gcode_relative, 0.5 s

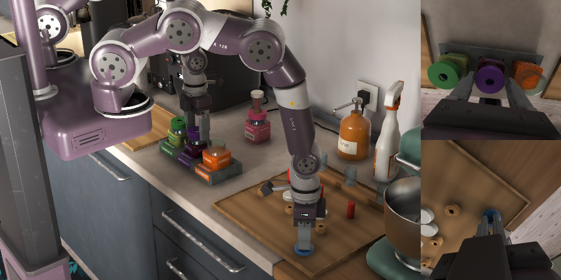R 344 -466 34, 0 -1 -100, -71 -71 0, 12. L 408 52 108, -1 1 -100, -7 -100 -1, 69. Base. Camera -495 -1311 914, 51 73 -46, 81 -59 -5

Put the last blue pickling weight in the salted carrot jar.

T1 G91 G1 X0.0 Y0.0 Z0.0 A0.0 B0.0 C0.0 S8.4
T2 G91 G1 X-0.3 Y0.0 Z7.1 A0.0 B-0.2 C9.9 S69.1
